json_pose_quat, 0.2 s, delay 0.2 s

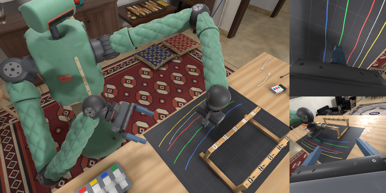R 678 198 1035, 62 72 -31, 75 -66 0, 110. L 714 495 874, 0 0 -100, -97 -26 0, 0. Camera 960 50 1586, -58 29 -76, 46 89 -1
{"right": {"position": [0.678, 0.198, 1.035], "rotation": [0.245, -0.736, -0.335, -0.534], "gripper": 0.110}, "left": {"position": [0.714, 0.495, 0.874], "rotation": [0.001, -0.792, 0.610, 0.000], "gripper": 0.000}}

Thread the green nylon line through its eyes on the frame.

{"right": {"position": [0.679, 0.198, 1.035]}, "left": {"position": [0.710, 0.494, 0.886], "rotation": [0.000, -0.795, 0.606, 0.000]}}
